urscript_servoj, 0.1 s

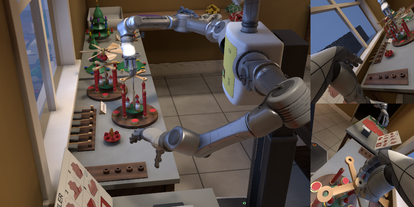R joints 44 76 -33 108 117 -79 -57, 543 -336 272, 1 0 -100, -10 100 0, 19, tips 16 33 134, 26 69 135, 7 68 135, -12 47 60. L joints -4 106 -35 129 32 15 39, 472 351 253, 27 -32 -91, -58 70 -42, 104, tips 9 10 133, 25 -112 135, 6 -113 135, -11 -113 131. Torso joints 776. Base. Camera 468 1440 1015, -2 -89 -47, -100 3 -2
servoj([0.7606, 1.3217, -0.5693, 1.8904, 2.0473, -1.3842, -0.9957]) # right
rq_move(207) # right
set_thumb([0.016, 0.033, 0.134]) # right
set_index([0.026, 0.069, 0.135]) # right
set_middle([0.007, 0.068, 0.135]) # right
set_ring([-0.012, 0.047, 0.060]) # right
servoj([-0.0615, 1.8498, -0.6022, 2.2467, 0.5549, 0.2695, 0.6862]) # left
rq_move(0) # left
set_thumb([0.009, 0.010, 0.133]) # left
set_index([0.025, -0.112, 0.135]) # left
set_middle([0.006, -0.113, 0.135]) # left
set_ring([-0.011, -0.113, 0.131]) # left
set_torso([0.776])
set_base([0.000, 0.000, 0.0000])

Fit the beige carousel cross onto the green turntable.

rq_move(245) # right
set_thumb([0.015, 0.045, 0.131]) # right
set_index([0.025, 0.062, 0.133]) # right
set_middle([0.006, 0.062, 0.133]) # right
set_ring([-0.011, 0.046, 0.060]) # right
